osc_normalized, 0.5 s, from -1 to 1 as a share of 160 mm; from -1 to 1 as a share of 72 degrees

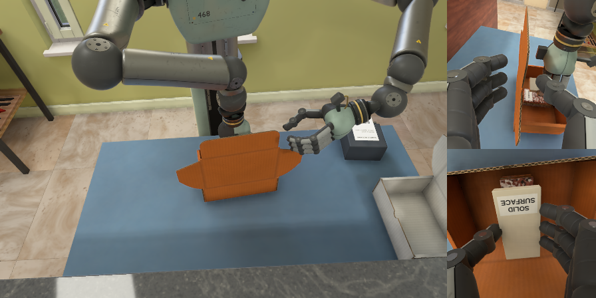R 396 -39 119, -1 3 -100, 11 99 3, 45, tips 0 -33 145, 23 29 147, 0 29 146, -23 29 146. L 508 82 285, -11 -94 -31, -99 9 7, 34, tips 0 27 145, 23 -25 147, 0 -25 146, -23 -25 147. Base. Camera 977 -177 858, -63 11 -77, 24 97 -6

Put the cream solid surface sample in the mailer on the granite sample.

[0.016, -0.005, -0.009, 0.000, 0.000, 0.000, 0.53, 0.000, 0.000, 0.000, 0.000, 0.000, 0.000, 0.000, 0.000, 0.000, 0.000, 0.000, 0.000, 0.001, 0.003, -0.001, 0.000, 0.000, 0.000, 0.46, 0.000, 0.000, 0.000, 0.000, 0.000, 0.000, 0.000, 0.000, 0.000, 0.000, 0.000, 0.000, 0.000, 0.000, 0.000]
